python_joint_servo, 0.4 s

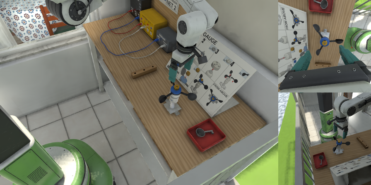R joints 2 99 104 108 -94 -74 164, 567 -344 254, 0 0 -100, -100 6 0, 94. Torso joints 516. Base. Camera 8 -614 842, 47 42 -77, 67 -74 0
arm.servo_j([0.043, 1.723, 1.811, 1.890, -1.642, -1.294, 2.870])
arm.gripper.move(0.094)
torso.move(0.516)
base.move(0.000, 0.000, 0.000)

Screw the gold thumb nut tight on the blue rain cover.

finish()
